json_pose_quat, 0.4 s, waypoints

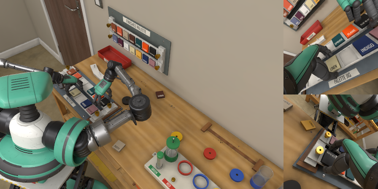R 444 -132 50, 0 3 -100, -89 46 1, 60, tips 15 10 125, 24 83 125, 6 87 126, -10 40 61, -22 40 56. L 454 66 50, 1 -1 -100, -88 47 -1, 59, tips 15 -10 125, 23 -83 125, 6 -84 126, -10 -41 62, -21 -40 55. Base. Camera -307 -627 1042, 64 23 -73, 33 -94 -1
{"right": {"position": [0.444, -0.132, 0.050], "rotation": [0.007, -0.518, 0.856, 0.011], "gripper": 0.060, "thumb": [0.015, 0.010, 0.125], "index": [0.024, 0.083, 0.125], "middle": [0.006, 0.087, 0.126], "ring": [-0.010, 0.040, 0.061], "little": [-0.022, 0.040, 0.056]}, "left": {"position": [0.454, 0.066, 0.050], "rotation": [0.002, -0.515, 0.857, -0.007], "gripper": 0.059, "thumb": [0.015, -0.010, 0.125], "index": [0.023, -0.083, 0.125], "middle": [0.006, -0.084, 0.126], "ring": [-0.010, -0.041, 0.062], "little": [-0.021, -0.040, 0.055]}, "base": [0.000, 0.000, 0.000]}

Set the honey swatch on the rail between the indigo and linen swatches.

{"right": {"position": [0.443, -0.132, 0.051], "rotation": [0.008, -0.518, 0.856, 0.009], "gripper": 0.058, "middle": [0.006, 0.084, 0.125], "ring": [-0.010, 0.040, 0.065], "little": [-0.021, 0.040, 0.059]}, "left": {"thumb": [0.015, -0.009, 0.125], "index": [0.023, -0.082, 0.125], "ring": [-0.010, -0.041, 0.065], "little": [-0.021, -0.040, 0.058]}, "base": [0.000, 0.000, 0.001]}
